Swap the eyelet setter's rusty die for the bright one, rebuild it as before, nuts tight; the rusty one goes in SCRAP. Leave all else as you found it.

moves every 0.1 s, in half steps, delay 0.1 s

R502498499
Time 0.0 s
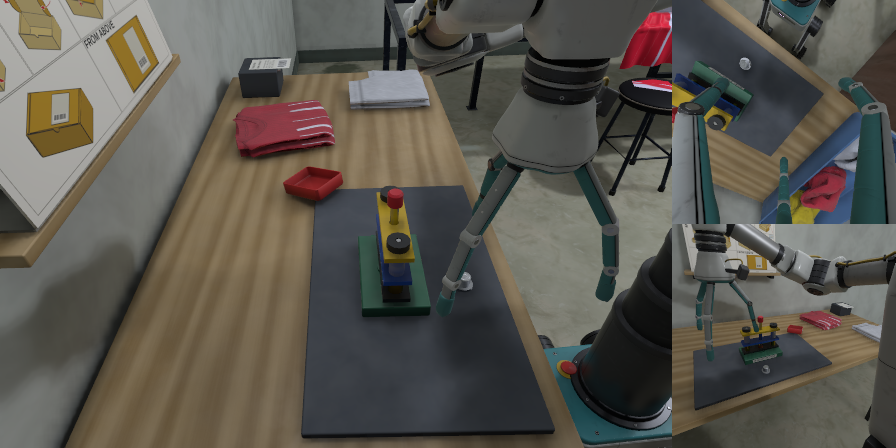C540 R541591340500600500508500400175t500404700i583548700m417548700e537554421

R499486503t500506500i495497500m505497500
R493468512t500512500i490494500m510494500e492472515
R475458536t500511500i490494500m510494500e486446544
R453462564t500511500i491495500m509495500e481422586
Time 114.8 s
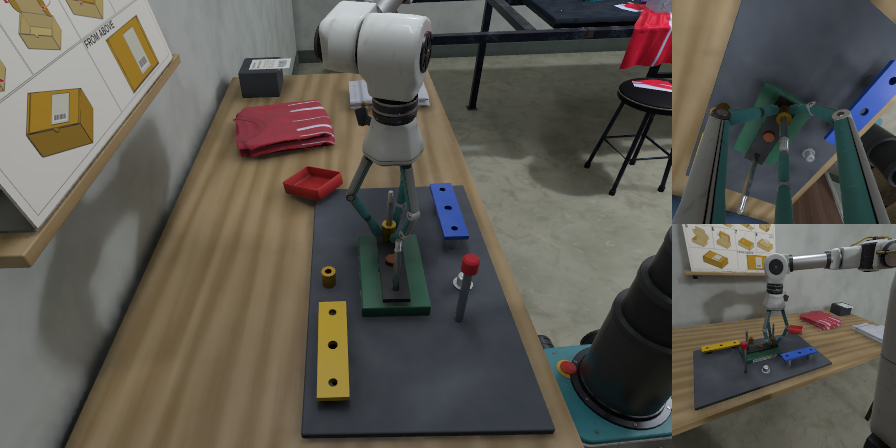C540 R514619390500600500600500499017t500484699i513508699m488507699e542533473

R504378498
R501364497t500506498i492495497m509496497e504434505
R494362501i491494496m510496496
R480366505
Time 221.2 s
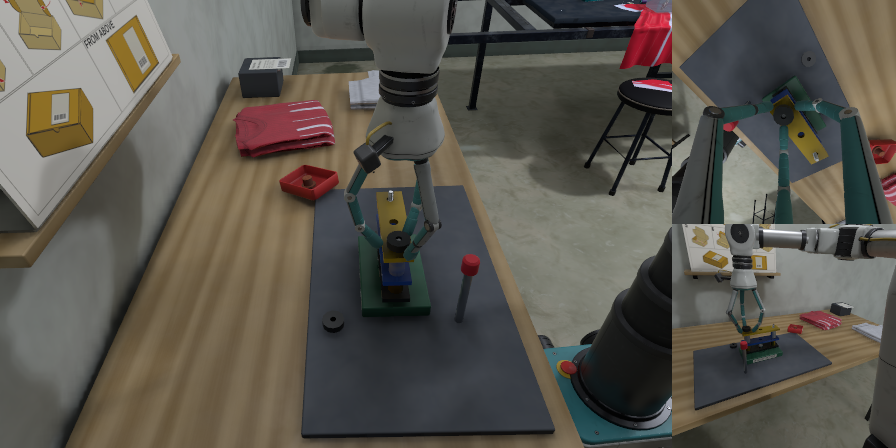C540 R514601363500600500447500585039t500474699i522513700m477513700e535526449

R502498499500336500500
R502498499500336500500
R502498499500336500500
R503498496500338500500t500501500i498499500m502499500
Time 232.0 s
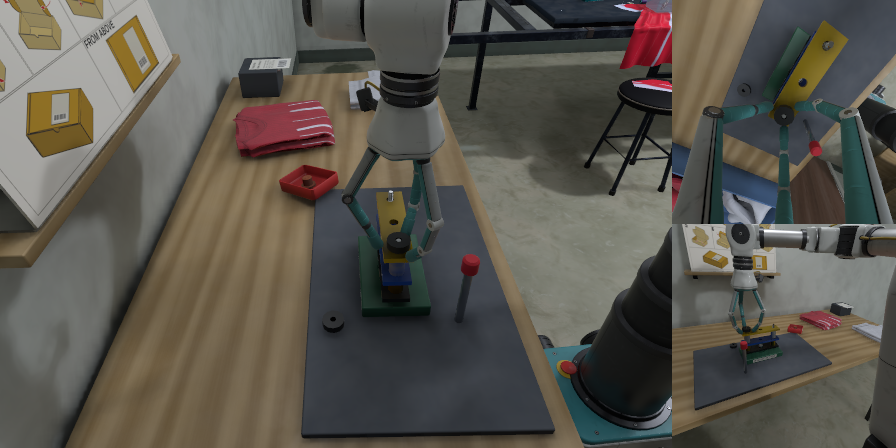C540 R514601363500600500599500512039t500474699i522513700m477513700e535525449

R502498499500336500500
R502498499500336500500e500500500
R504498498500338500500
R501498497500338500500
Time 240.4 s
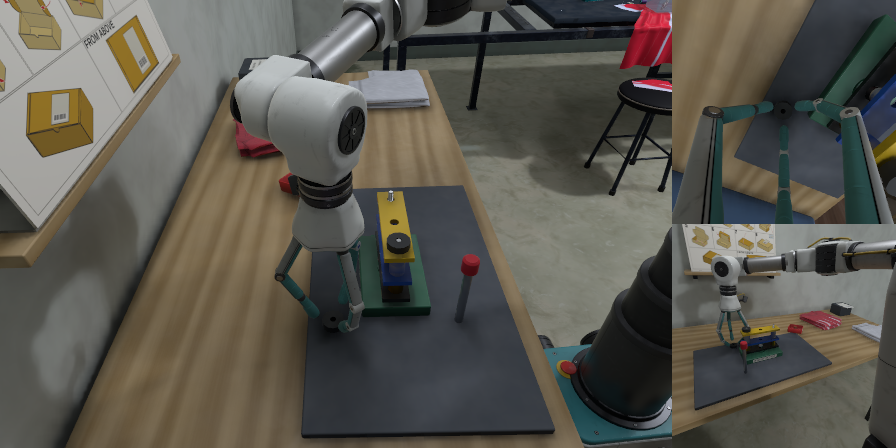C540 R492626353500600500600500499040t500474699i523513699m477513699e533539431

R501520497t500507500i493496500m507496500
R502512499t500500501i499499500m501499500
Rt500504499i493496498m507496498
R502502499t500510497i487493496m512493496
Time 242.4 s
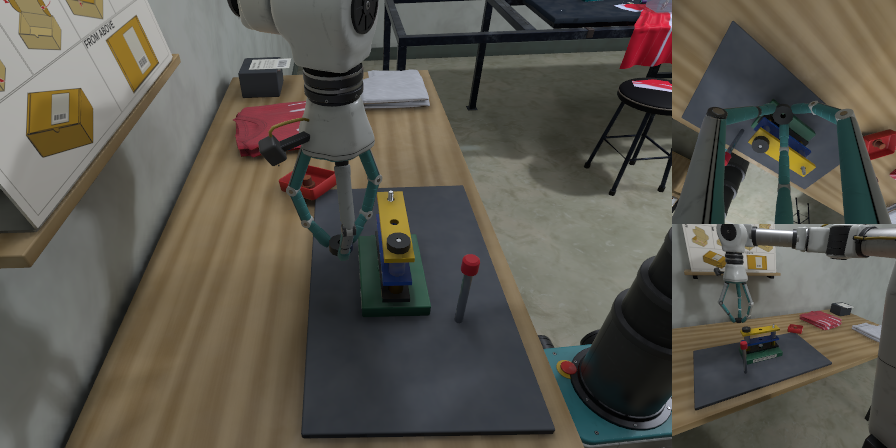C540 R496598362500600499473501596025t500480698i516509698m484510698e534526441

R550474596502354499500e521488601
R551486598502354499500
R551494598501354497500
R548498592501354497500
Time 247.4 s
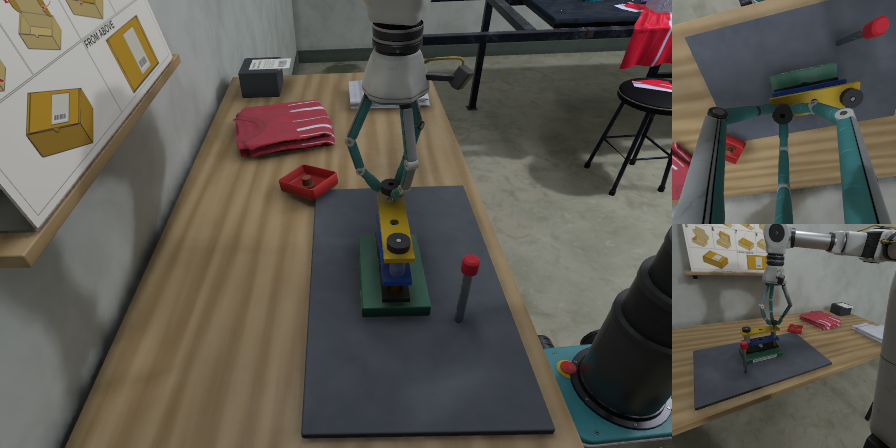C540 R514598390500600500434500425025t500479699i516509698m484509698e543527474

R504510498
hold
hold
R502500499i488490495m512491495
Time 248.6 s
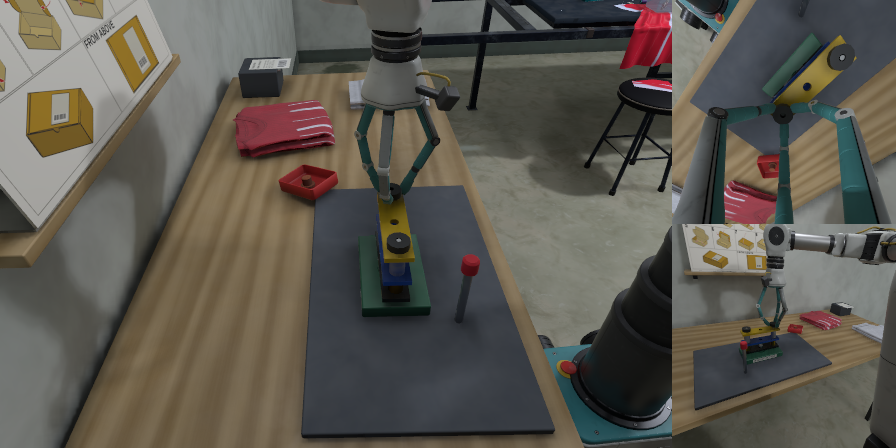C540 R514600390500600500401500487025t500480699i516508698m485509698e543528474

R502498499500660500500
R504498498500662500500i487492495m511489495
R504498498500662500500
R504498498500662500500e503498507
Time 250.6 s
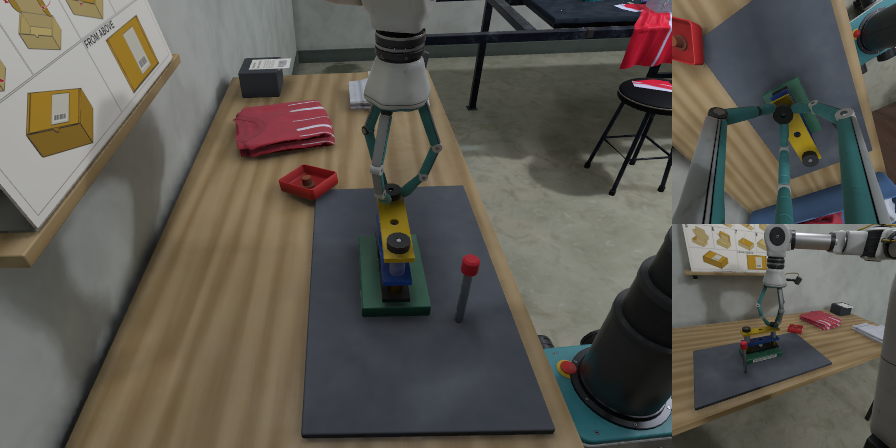C540 R514600390499600500543500410025t500480699i516509698m484509698e543525474

R500500500500564500500t500503499i497498499m503497499
R501500502500468500500t500499500i500501500m499500500
R501500502500392500500t500499500i501501500m499500500e503504507
R503500501500354500500t500498500i501500500m498501500
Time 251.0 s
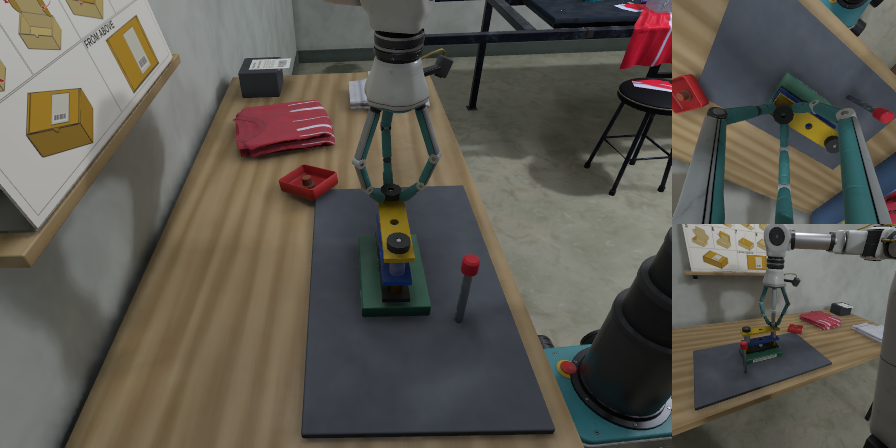C540 R514600390500600500515500401028t500479699i517511699m483510699e543524474

R502500499500342500500t500498500i502499500m498502500
R504498498500338500500t500497500i502500500m497502500
R502498499501338502500
R502498499501336502500e502502504
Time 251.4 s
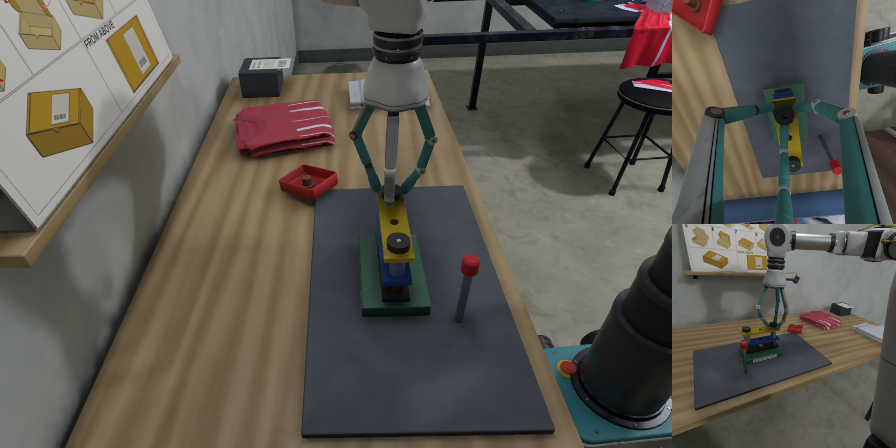C540 R514600390500600500584500446034t500475699i520511699m480512699e543525474

R501498497501336502500i501501500m499501500
R503498496500336500500t500499500i502501500m498501500
R503498496500338500500i502501500m498501501
R504498498500338500500i501501500
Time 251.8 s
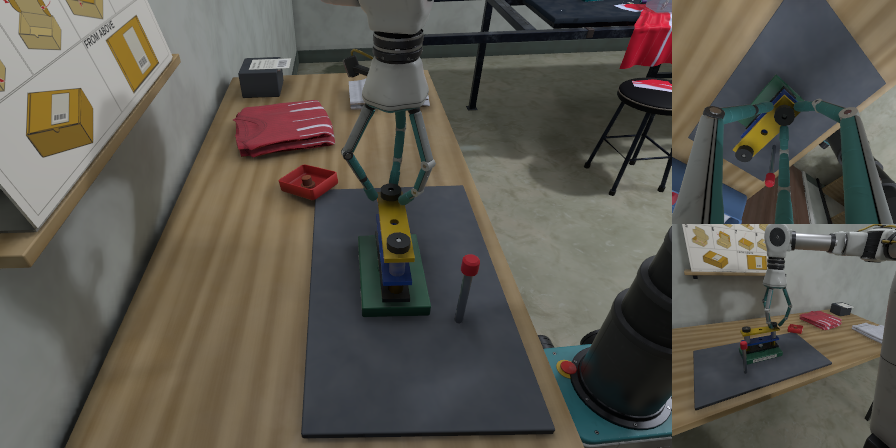C540 R514600390500600500595500532038t500474699i522512699m478513699e543526474

R502496499500338500500e502502504
R502496499500336500500
R501498497500336500500
R503498496500336500500
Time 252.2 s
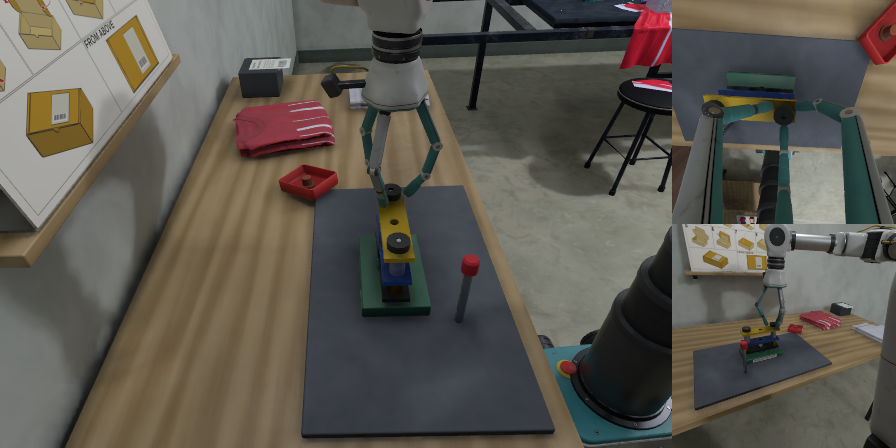C540 R514600390500600500535500594039t500474699i522513699m477513700e543526474

R502498499500338500500
R502498499500338500500e501502502
R502498499500338500500
R503498496500336500500
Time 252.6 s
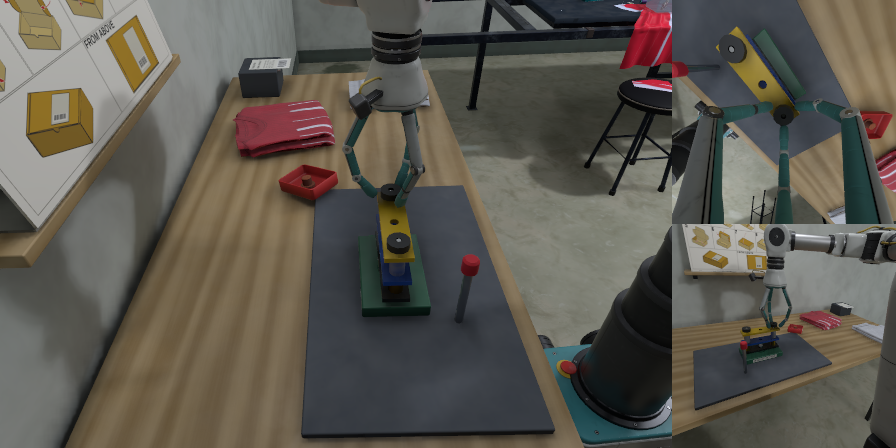C540 R514600390501600500449500586039t500474699i522513699m477513700e543527474

R503498496500336500500
R503498496500336500500
R502498499500338500500
R502498499500338500500t500502500i498499500m503498500e502500504
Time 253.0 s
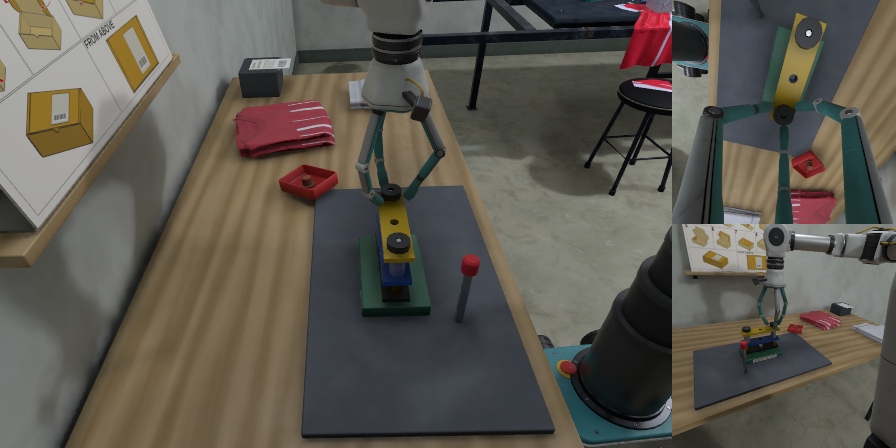C540 R514600390500600500401500514039t500474699i522513699m477513700e543528474

R502498499500338500500t500508500i493496500m507496500
R502498499500344500500t500501500i498499500m502499500
R504498498500386500500t500505498i493496498m507496497
R503498496500434500500t500509497i489493496m512493496
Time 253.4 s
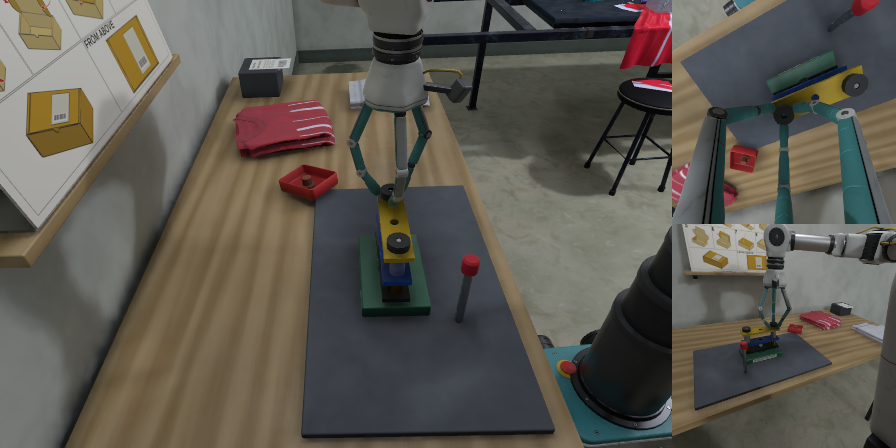C540 R514600390500600500425500433030t500478699i518511699m482511700e543528474

Rt500513497i485491495m516491495
Ri486490495
hold
Ri488490495m515493495
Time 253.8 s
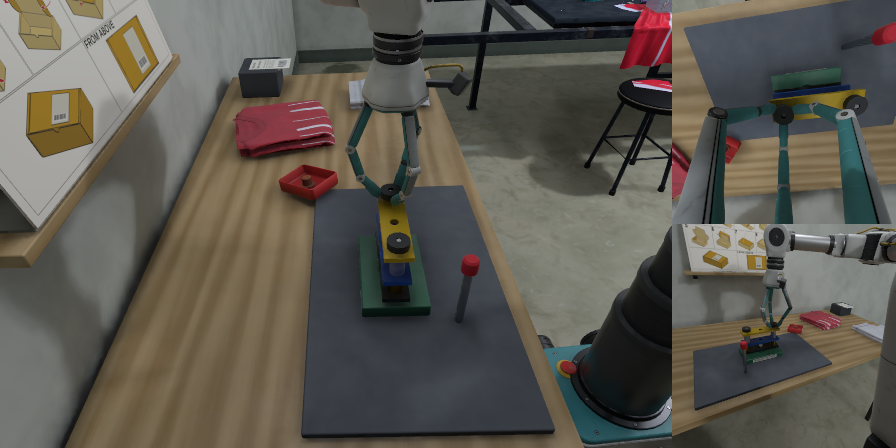C540 R514600390500600500439500421025t500481699i515511698m483509699e543528474

R502498499500526500500
R502498499500574500500
R502498499500620500500e502496504
R504498498500648500500
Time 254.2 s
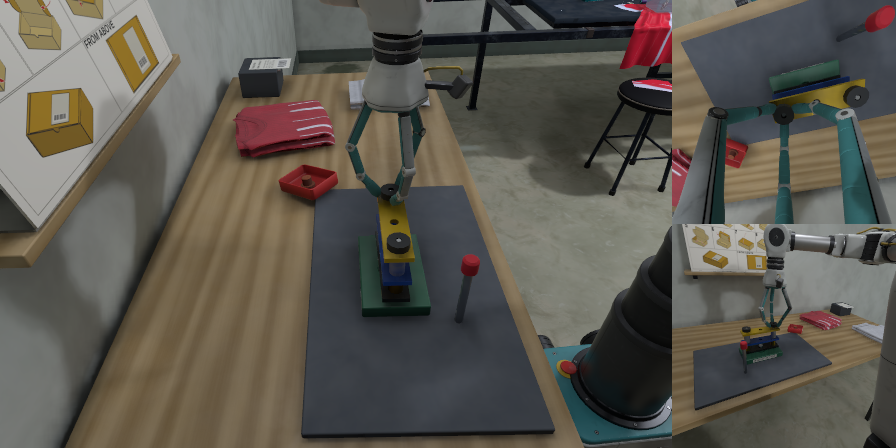C540 R514600390500600500424500435025t500481699i516510699m484510699e543528474

R504498498500658500500
R503498496500660500500
R503498496500662500500
R503498496500662500500
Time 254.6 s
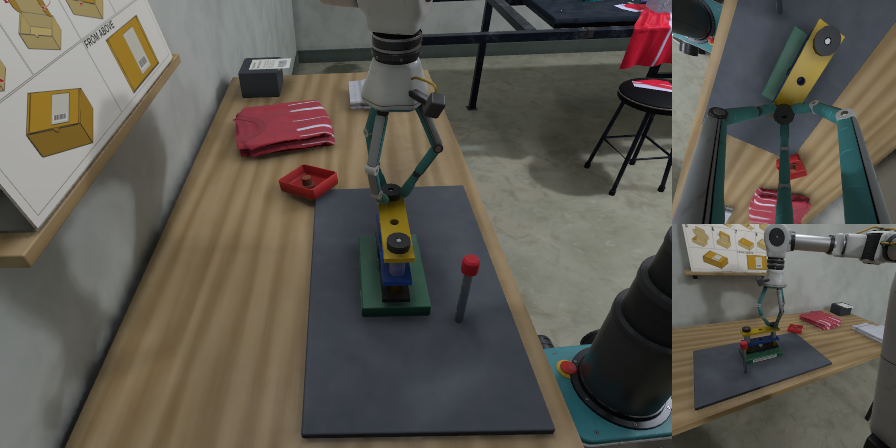C540 R514600390501600500401501514025t500481699i517510699m485510699e543527474

R503498496500664500500i486492495m513491495e503496505
R501498497500664500500
R501498497500664500500
R501498497500664500500
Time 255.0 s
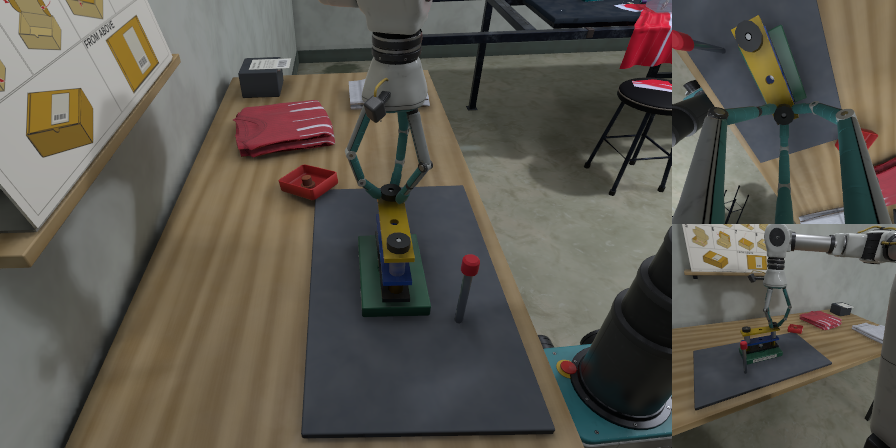C540 R514601390501600500448501586025t500481699i516510699m484510699e543527474

R501498497501664502500
R501498497501664502500
R501498497501662502500e503496505
R499498498500662500500
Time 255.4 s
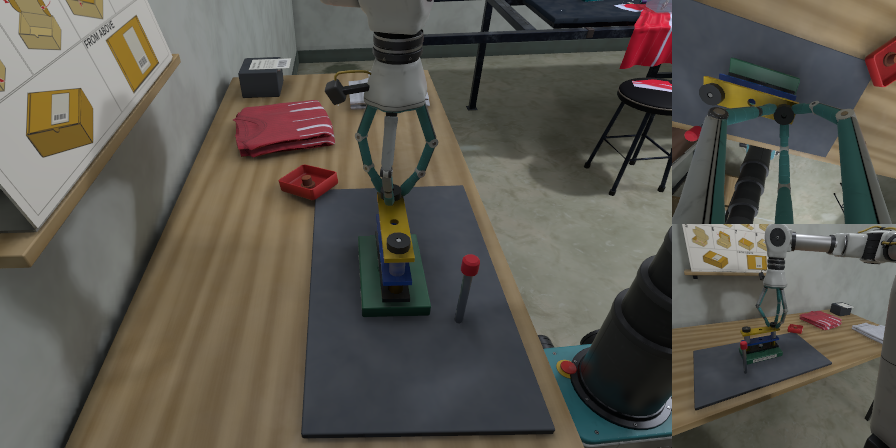C540 R514601390500600499534501594025t500481699i516511699m484510699e543527474

R499498498500662500500
R499498498500664500500
R499498498500664500500e502494504
R499498498500664500500
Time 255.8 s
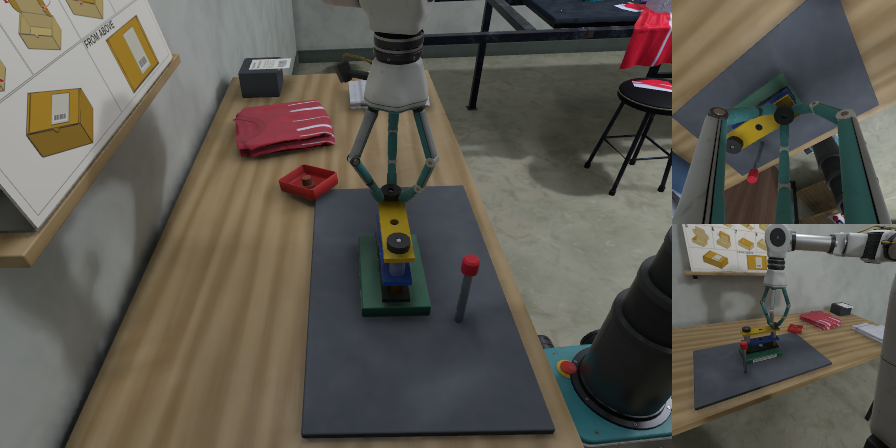C540 R514601390500600499595500533025t500481699i516511699m484510699e543527474

R500498500502664499500
R502498499502664499500i487490495m513490495
R502498499502664499500
R502498499500662500500e502496504
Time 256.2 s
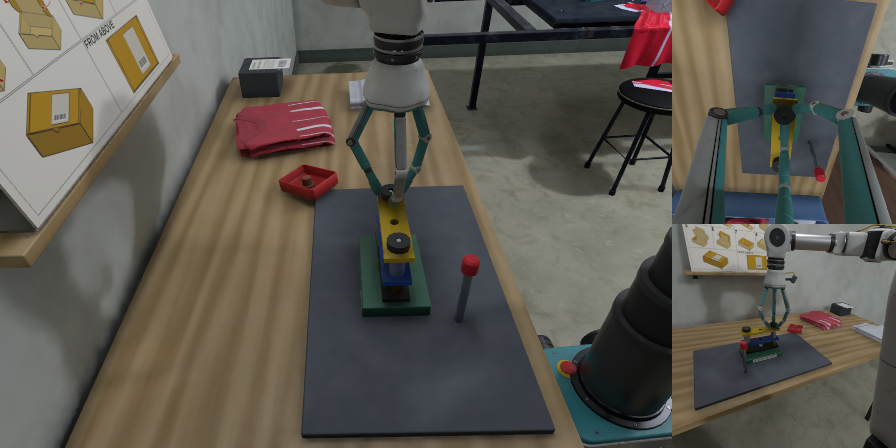C540 R514601390500600500585500447025t500481699i516510699m484510699e543526474

R502498499500662500500
R502498499500662500500
Rt500505499i493496498m507495498
R502498499502516499500t500501500i499500500m500500501
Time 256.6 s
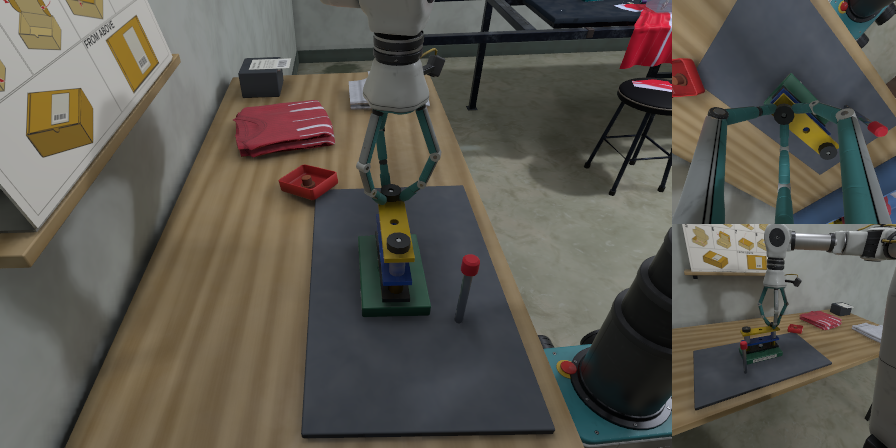C540 R514601390500600500513500401025t500481699i517510699m484510699e543525474

R504498498500426500500t500499500i501500500m499500500
R504498498500368500500t500498500i501500500m499501500e503502505
R502498499500346500500i502500499m499501499
R502498499501340502500t500498500i502500500m498502500
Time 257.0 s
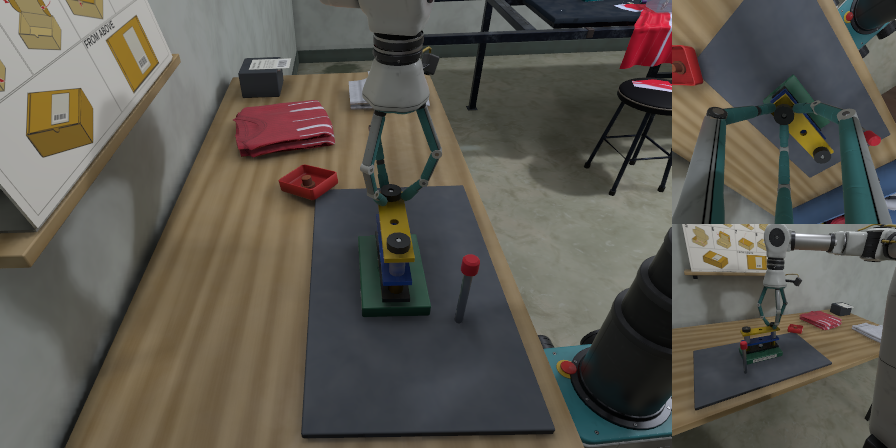C540 R514601390500600500544500410030t500478699i518512699m482511699e543525474

R502498499500338500500t500497500i502501500
R504498498500338500500t500498500m499501500
R502498499500338500500t500499500i502501500m497501500e503504505
R501496497500336500500t500499500
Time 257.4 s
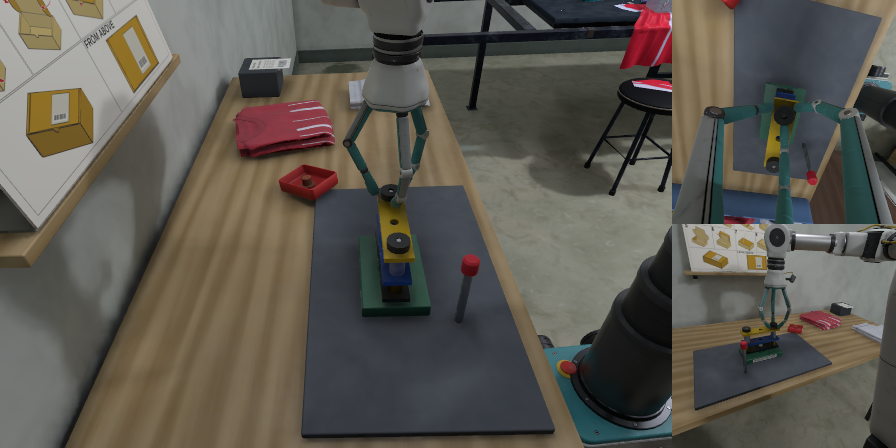C540 R514601390500600500599500488035t500476699i520513699m480512699e543526474

R501496497498336501500i502500500
R503496496498336501500t500499500m499500500
R504498498498338501500
R504498498501338502500t500499500e501502502
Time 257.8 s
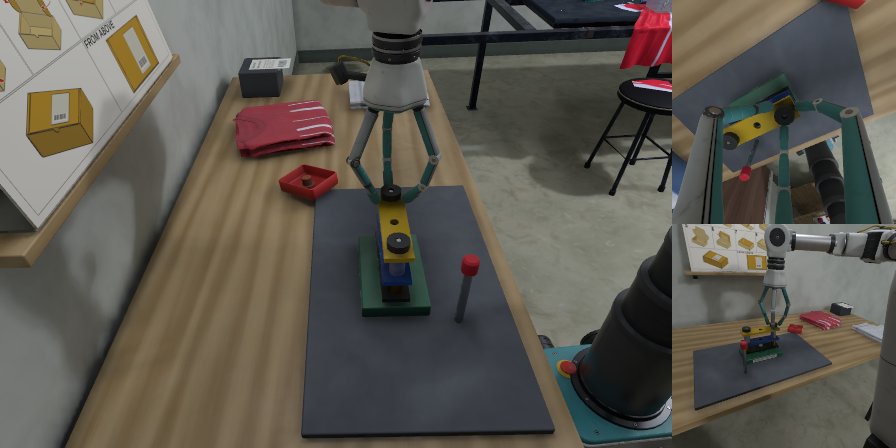C540 R514601390500600499579500561038t500475699i522513699m478513699e543526474

R502498499501338502500
R501498497500336500500
R501498497500336500500
R504498498500336500500e501502502
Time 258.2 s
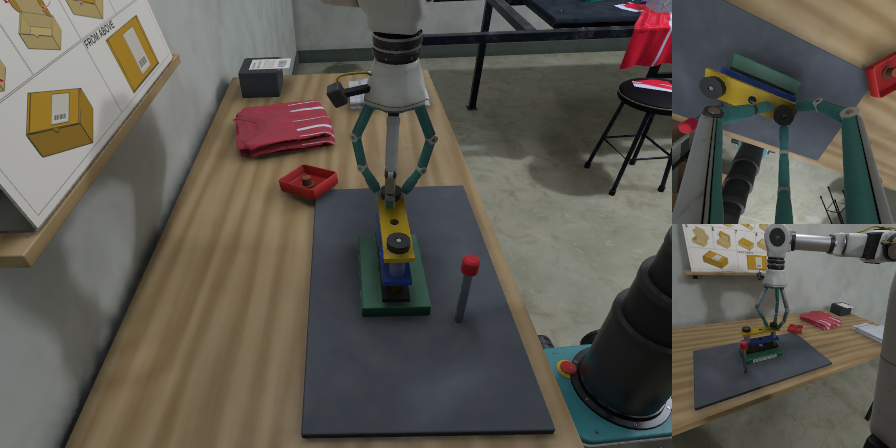C540 R514601390500600500491500600039t500474699i522513699m478513699e543527474

R504498498500338500500
R504498498500338500500
R501498497500338500500
R501498497500336500500
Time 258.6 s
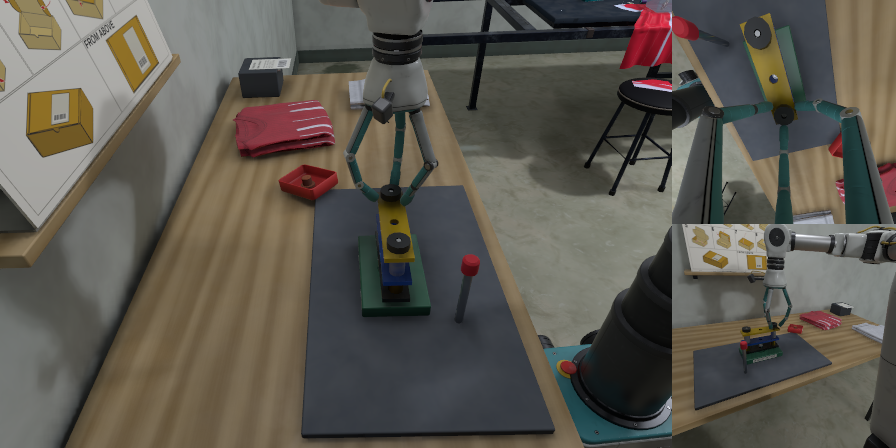C540 R514601390501600500424500564039t500474699i522513699m478513699e543527474

R501498497500336500500e501500502
R504498498500336500500
R502498499500338500500t500505500i496498500m504498500
R504498498500338500500t500510500i491495500m509495500
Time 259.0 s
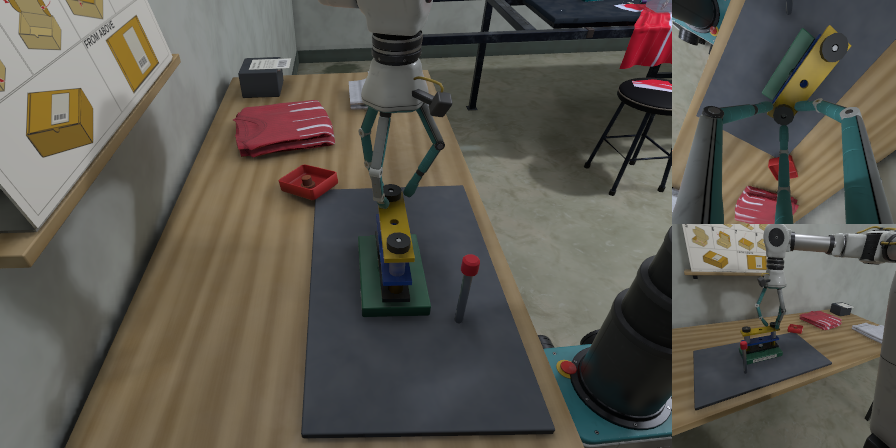C540 R514601390500600500405500470037t500475699i521512699m479512699e543527474

R502498499500364500500t500502499i497498499m504498499
R501498497500410500500t500505498i493496498m508495497
Rt500509497i488492496m514494495
Rt500510497i487491495m515493495
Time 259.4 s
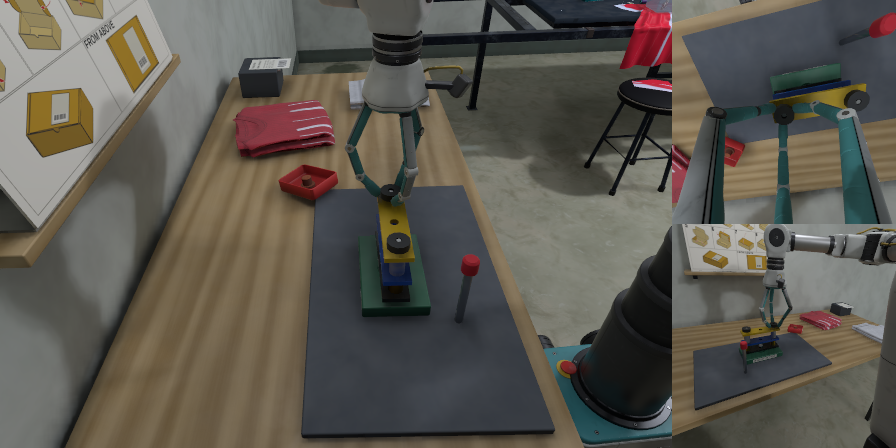C540 R514601390500600500436500423027t500480698i517511698m482508698e543528474

Rm514494496
Rm514495496
R504496498500508500500i488492496
R504496498500550500500
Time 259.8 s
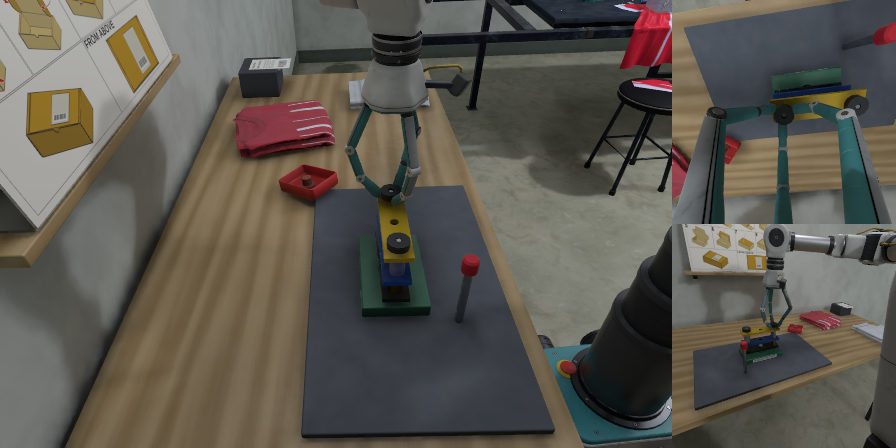C540 R514601390500600500439501421025t500481698i516510698m483507699e543528474

R504496498500598500500e502496504
R504498498501636502500
R503498496501654502500
R503498496500660500500t500506498i488495496m510495496
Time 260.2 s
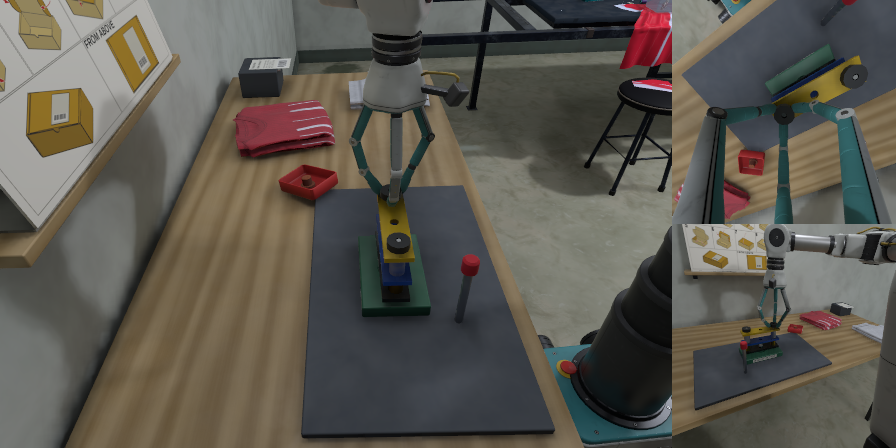C540 R514601390500600500408500460025t500481698i517510699m484508699e543528474

R503498496500662500500t500504499i491496497m508496497
R503498496500662500500t500506499i489495497m510495497e502498504
R503496496500664500500t500508498i488494496m512495496
R503496496500664500500t500509497i487493495m513494495
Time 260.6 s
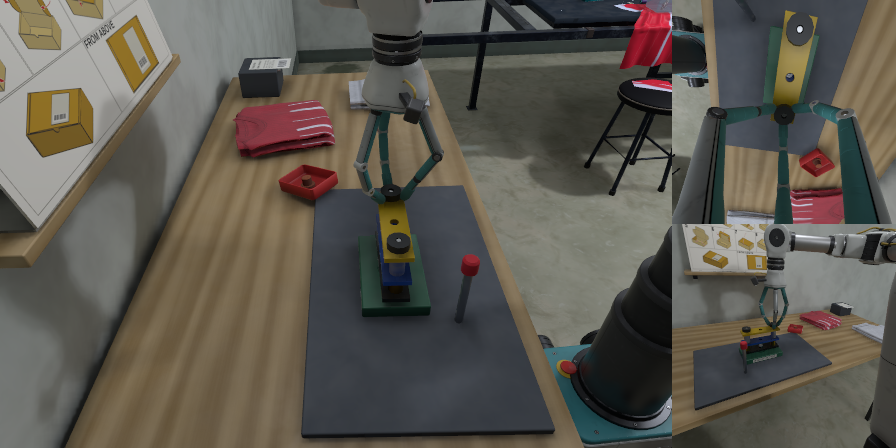C540 R514601390501600500411500545026t500480698i517510699m483508699e543528474

R501498497500664500500
R501498497500664500500t500508498i487493495m514493495
R501498497500664500500e503496507
R501496497500664500500
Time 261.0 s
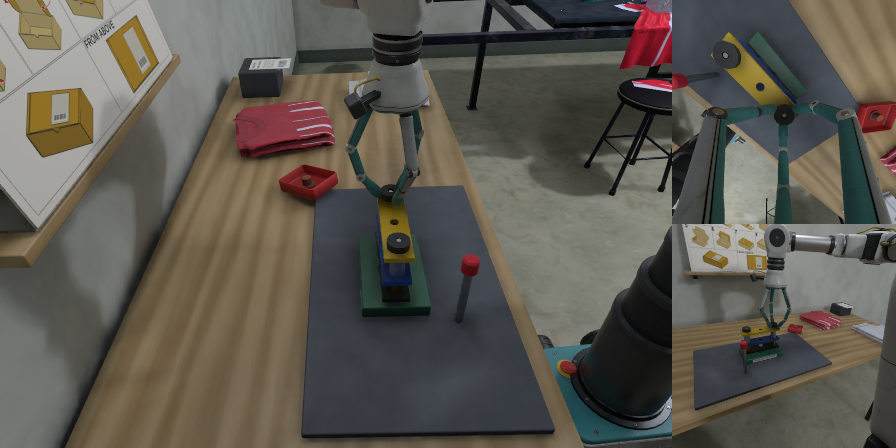C540 R514601390501600500480501598025t500481698i516510698m483508698e543527474

R501496497500662500500
R501498497500662500500
R501498497500662500500
R501498497502664499500t500506498i488494496m511494496
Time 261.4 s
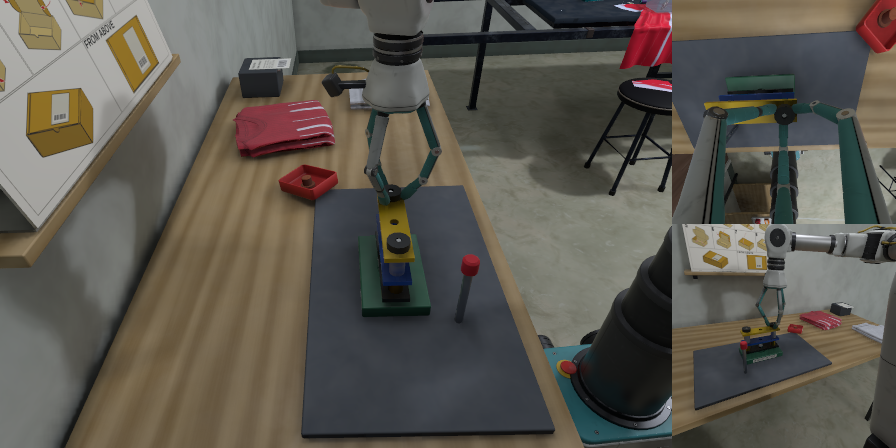C540 R514601390500600499563501578025t500481698i517511698m483509698e543527474

R502498499502664499500t500504499i490495497m509495497e502494504
R502498499502664499500m508496497
R502496499500664500500
R502498499500664500500i491496497
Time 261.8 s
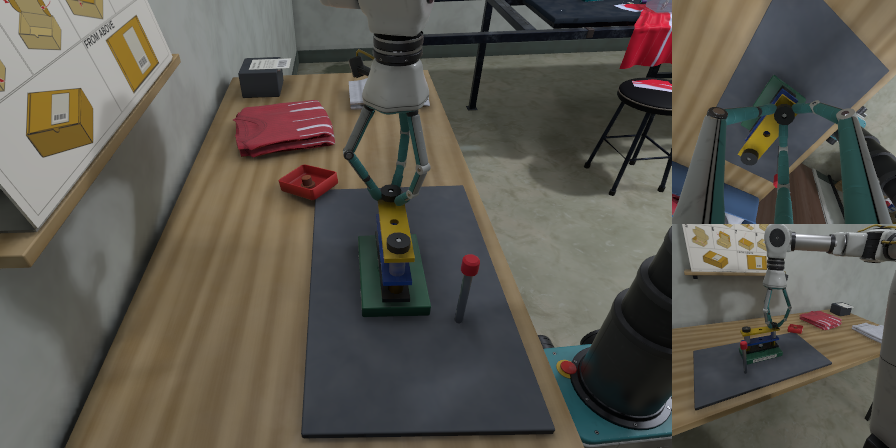C540 R514601390500600499600500499026t500481698i517510698m483509698e543526474

R502498499500664500500
R502498499502662499500e501496502
R502498499502662499500
R502498499502662499500
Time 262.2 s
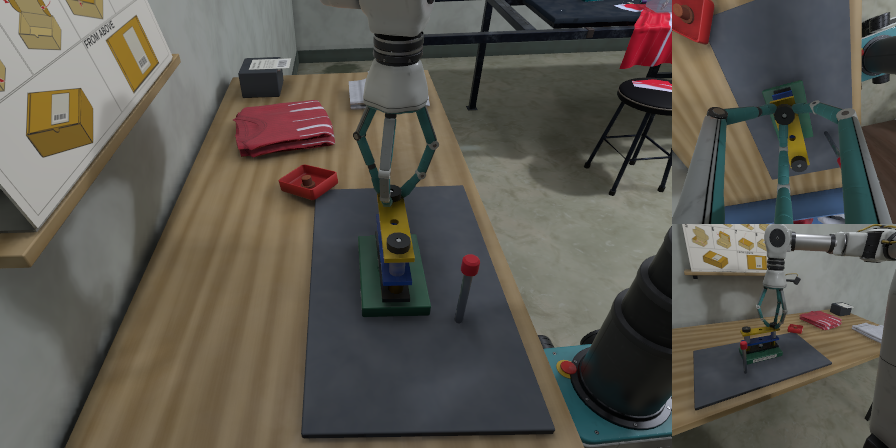C540 R514601390500600500553500415026t500481698i517511698m483509698e543525474

R504498498500648500500t500503499i492497498m506497498
R504496498500566500500t500501500i497499500m502499500
R504496498500470500500t500499500i501500500m499500500e503500505
R504496498500392500500t500499500i501501500m499501500
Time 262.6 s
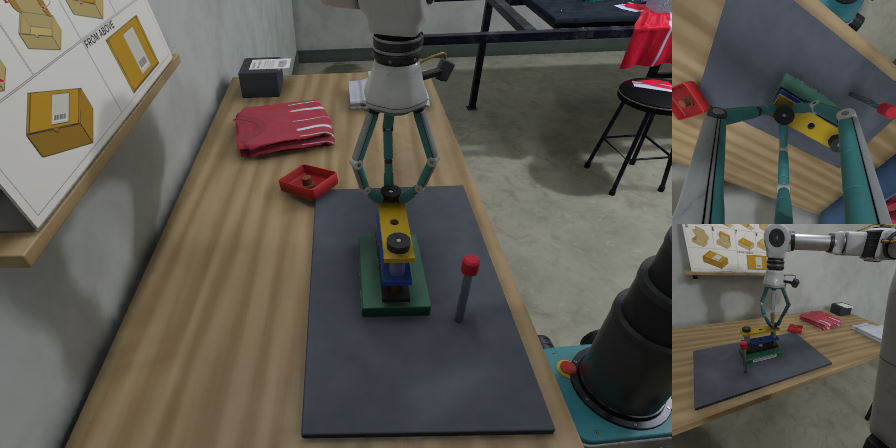C540 R514601390500600500508500400028t500480698i517511699m482509699e543525474

R504498498500354500500t500498500i502501500m499501500
R504498498500342500500t500498500i502501500m499502500
R502498499500338500500t500498500e502504504
R501498497500338500500t500499500m498501500
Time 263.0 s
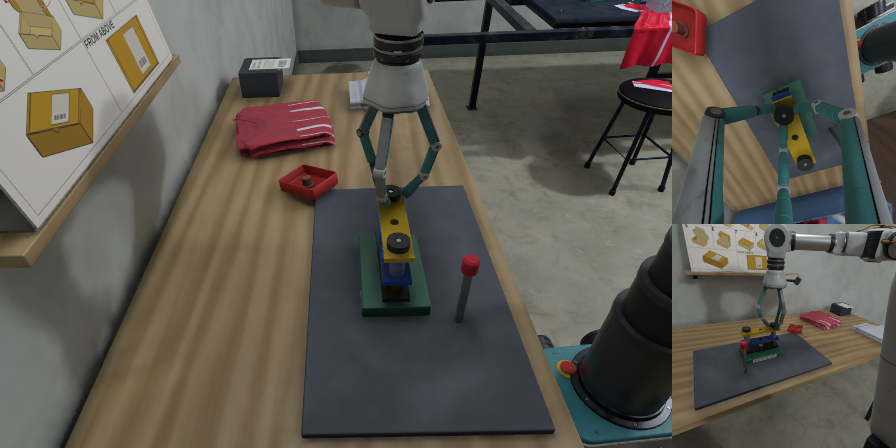C540 R514601390500600500570500429032t500478698i520512699m480510699e543526474

R501498497498336501500i501500500m499501500
R501498497498336501500t500499500i502500500m498502500
R502498499498336501500t500498501
R502496499501338502500t500498501e502500504
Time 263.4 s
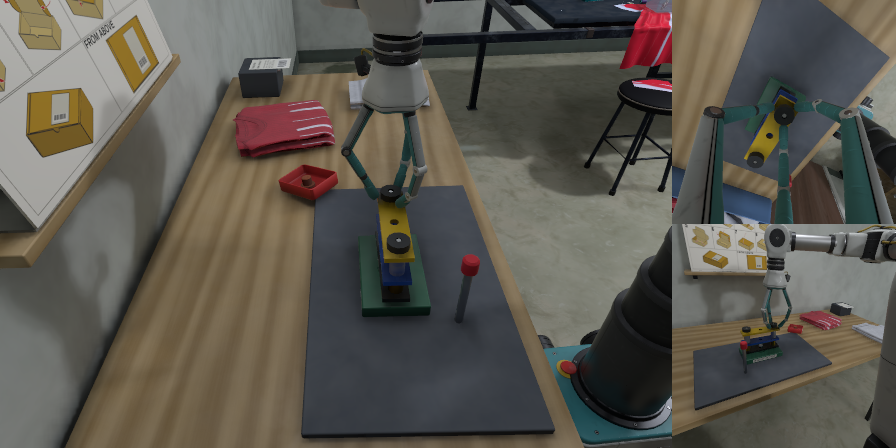C540 R514601390500600499599500510036t500476698i521513699m478512699e543526474

R504498498501338502500t500498501
R503498496501338502500
R503498496500336500500i501500501
R501498497500336500500
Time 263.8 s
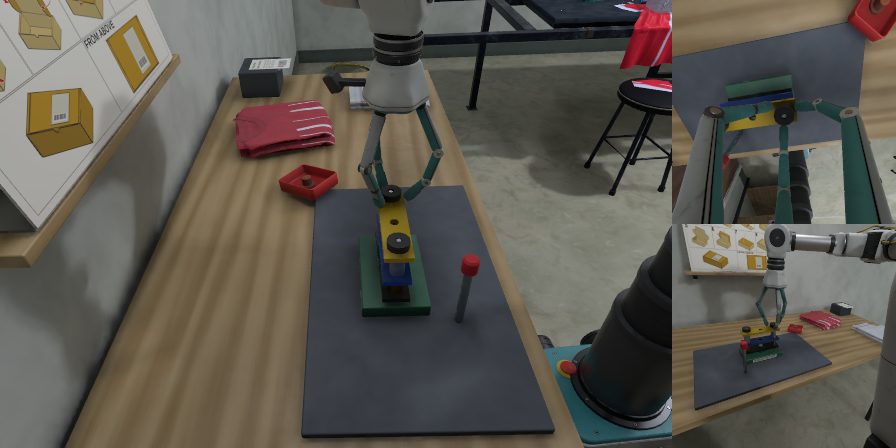C540 R514601390500600500555500584038t500474700i522513699m478513699e543527474

R502498499500336500500m500501501e501502502
R502498499500338500500
R504498498500338500500
R504498498500338500500
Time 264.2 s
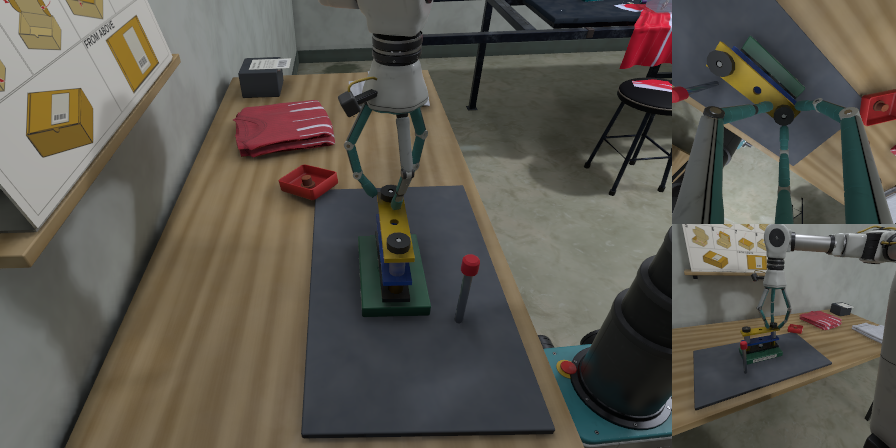C540 R514601390500600500469500595040t500474700i523513700m477514700e543527474

R504498498500336500500
R502498499500336500500
R501498497500336500500e501500502
R501498497500338500500
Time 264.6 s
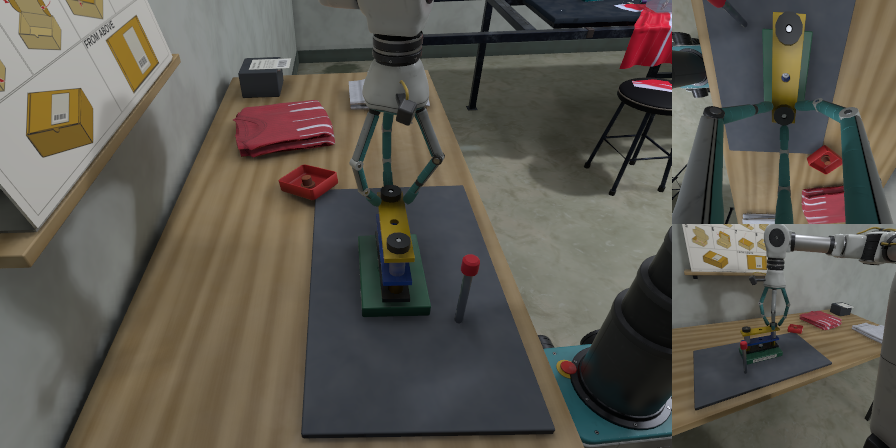C540 R514601390500600500407500536039t500474700i523513700m478514700e543528474

R501496497500338500500t500503500i497498500m503498500
R504496498500338500500t500509500i495497500m505497500
R502498499500344500500t500505500i495497500m505497500
R502498499500386500500t500505500i495497500m505497500
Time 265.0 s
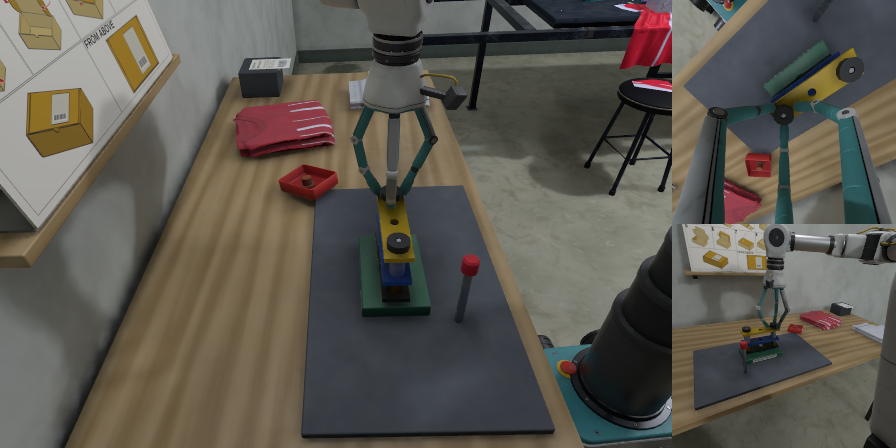C540 R514601390500600500413500450030t500479700i519511700m481511700e543528474

R501498497500434500500t500502499i498499499m502499499
Rt500507498i493496497m508497497
Rt500511496i487492495m513495495
Rt500512496i487491495m515494495
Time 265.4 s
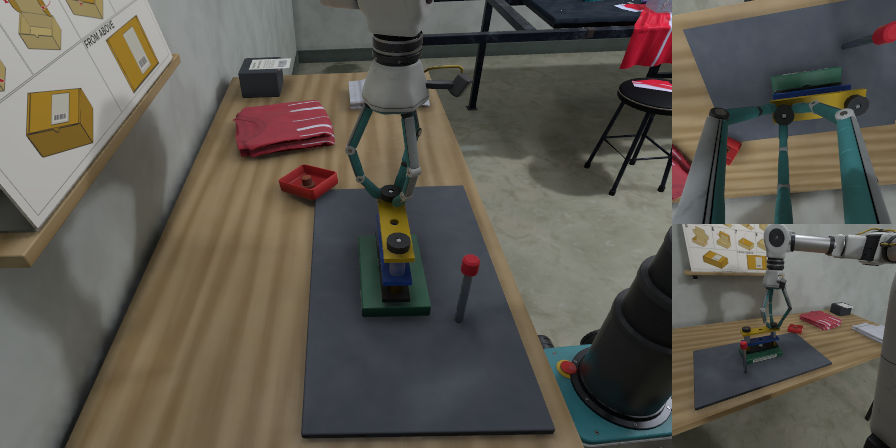C540 R514601390500600500439500421026t500481699i517510699m482509699e543528474

Ri487491495m516494495
R501496497501526502500t500518494i479486491m523490491
R503496496501574502500t500522492i474483488m528488488e501494502
R503496496500620500500i473483488
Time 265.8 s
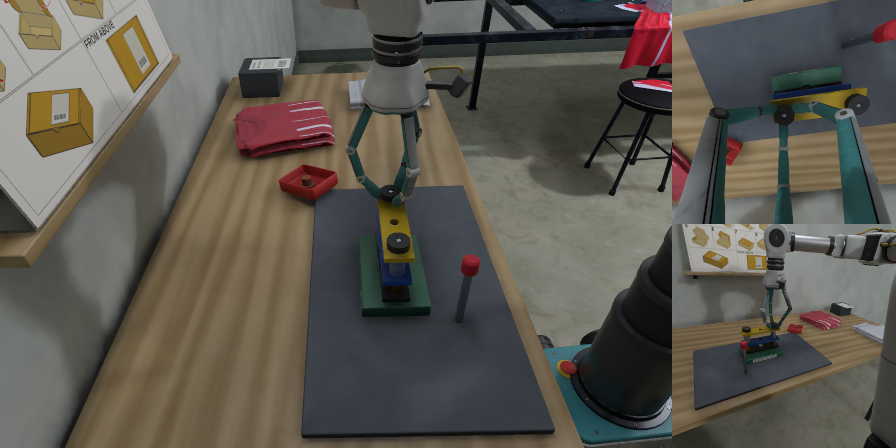C540 R514601390500600500434501424025t500482699i517509699m484509699e543529474

R503496496500648500500i472484488m526487489
R502496495500660500500
R502496495500662500500
R502496495500664500500e502496504
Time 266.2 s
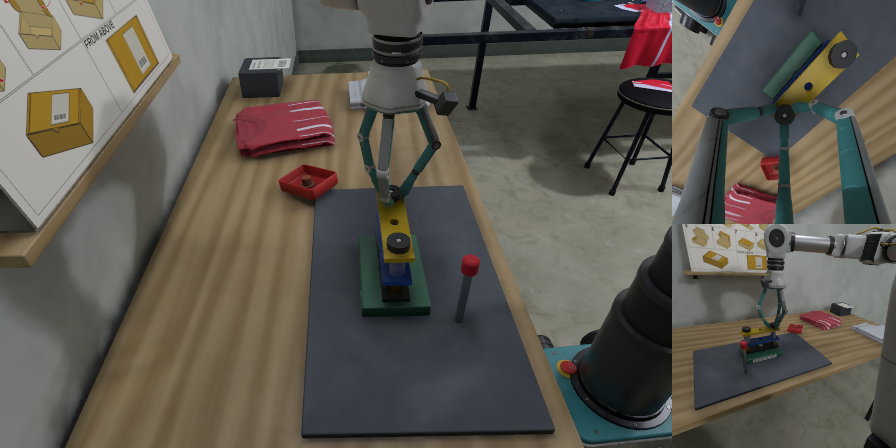C540 R514601390501600500400501491024t500482699i517509699m484510699e543528474

R500496496500664500500
R500496496501666502500
R500496496501666502500
R498496496500666500500
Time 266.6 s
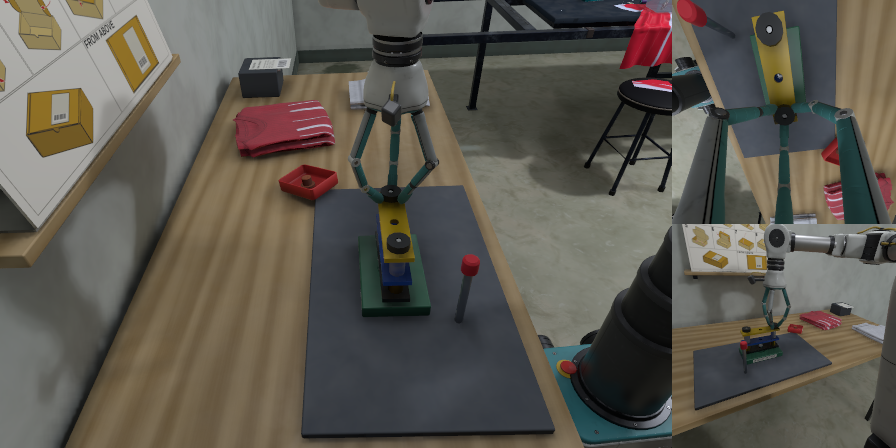C540 R515601390501600500430501572024t500482699i517509699m484510699e543527474

R498496496500664500500e503496505
R499496498500664500500
R499496498500664500500
R499496498500666500500
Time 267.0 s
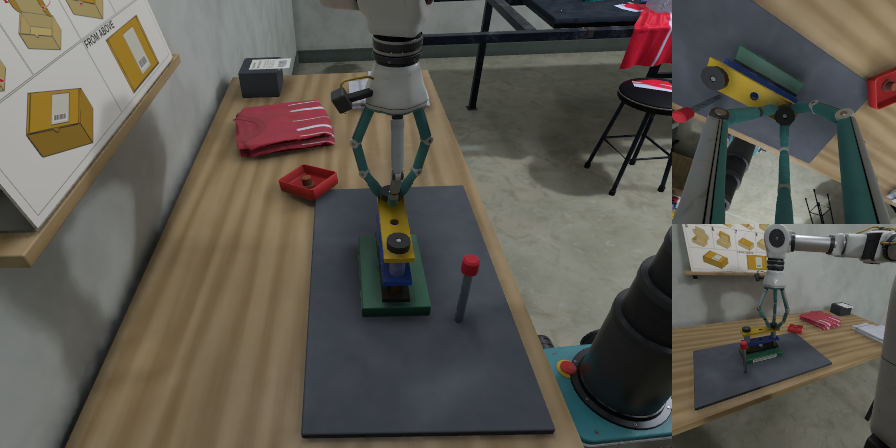C540 R514601390501600500512500599024t500483698i517509699m484510699e543527474

R500496500500666500500
R500496500500666500500
R500496500500664500500e503496505
R502496499500664500500
